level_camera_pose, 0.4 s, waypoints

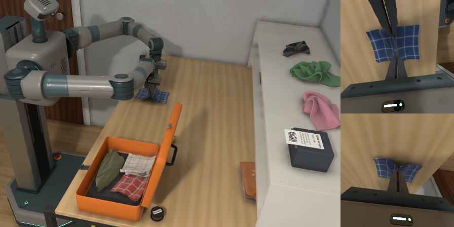R -48 1011 1656, 8 89 44, -98 0 18, 3. L -33 1013 1749, 0 100 -2, -98 0 18, 4. Base. Camera 1068, 4 57 82, 100 -6 0
R488753664508589544402500518003 L492753687500600498402500518004 B500500500

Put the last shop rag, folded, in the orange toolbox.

R487728659508590544402500519000 L491728682500600498402500518006
